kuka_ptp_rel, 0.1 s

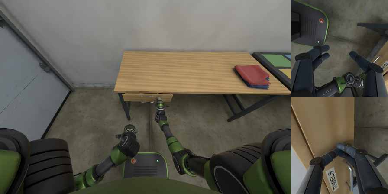R joints -14 2 70 -151 -32 -26, 658 -132 712, 87 1 -50, -50 3 -87, 0, tips 0 -2 143, 12 2 146, -12 2 146. L joints -56 -29 144 -44 -90 -121, 287 89 837, 18 0 -98, 96 21 17, 51, tips 0 35 146, 12 -33 147, -12 -33 147. Torso joints 538. Base. Head 0 54. Camera 104 0 1534, 58 0 -81, 0 -100 0

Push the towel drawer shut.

R: PTP_REL {A1 0.01, A2 0.04, A3 -0.07, A4 -0.04, A5 -0.01, A6 0.04}
R: SET_thumb({thumb_x 0.0, thumb_y -2.4, thumb_z 1.2})
R: SET_index({index_x 0.0, index_y 1.8, index_z 0.9})
R: SET_middle({middle_x 0.0, middle_y 1.4, middle_z 1.0})
L: GRIP(50.6)
